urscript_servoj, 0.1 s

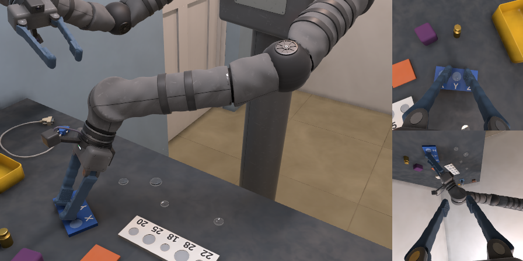R joints 55 19 -16 70 -129 118 80, 644 -100 1076, 0 90 -43, -100 0 -2, 46. L joints 70 12 -82 55 -142 66 16, 770 61 827, 49 -12 -86, -24 -97 0, 32. Camera 970 661 1389, -58 -61 -55, -73 69 0
servoj([0.9582, 0.3352, -0.2719, 1.2186, -2.2438, 2.0629, 1.3958]) # right
rq_move(160) # right
servoj([1.2295, 0.2155, -1.4278, 0.9528, -2.4836, 1.1468, 0.2859]) # left
rq_move(190) # left

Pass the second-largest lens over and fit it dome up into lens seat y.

rq_move(175) # left
